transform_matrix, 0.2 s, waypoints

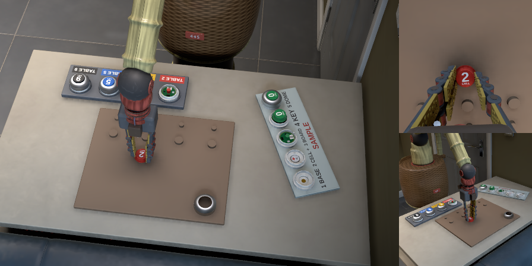R 688 -55 37, 0 0 -100, 3 -100 0, 31. Base. Camera 1612 243 1426, -59 -9 -80, -18 98 2
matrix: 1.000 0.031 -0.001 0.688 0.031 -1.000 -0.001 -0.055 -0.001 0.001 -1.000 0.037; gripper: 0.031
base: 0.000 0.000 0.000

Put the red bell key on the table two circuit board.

matrix: 1.000 0.031 0.000 0.688 0.031 -1.000 0.000 -0.055 0.000 0.000 -1.000 0.046; gripper: 0.025
